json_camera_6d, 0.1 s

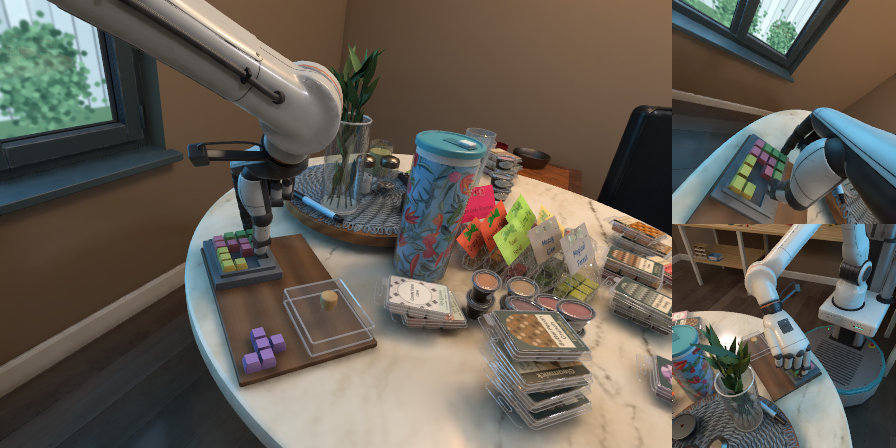R -139 18 656, -11 83 54, -41 -54 74, 30, tips 21 31 176, 22 101 178, 9 64 89, -14 61 79, -31 59 72. Camera 401, 11 -87 -49
{"arm": {"position": [-0.139, 0.018, 0.656], "rotation": [-0.905, 0.141, -0.402, -0.411, -0.537, 0.737], "gripper": 0.030, "thumb": [0.021, 0.031, 0.176], "index": [0.022, 0.101, 0.178], "middle": [0.009, 0.064, 0.089], "ring": [-0.014, 0.061, 0.079], "little": [-0.031, 0.059, 0.072]}}

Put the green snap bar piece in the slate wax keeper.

{"arm": {"position": [-0.140, 0.017, 0.656], "rotation": [-0.905, 0.141, -0.402, -0.411, -0.537, 0.737], "gripper": 0.015, "thumb": [0.022, 0.043, 0.174], "index": [0.023, 0.089, 0.176], "middle": [0.009, 0.064, 0.089], "ring": [-0.015, 0.061, 0.079], "little": [-0.030, 0.059, 0.073]}}
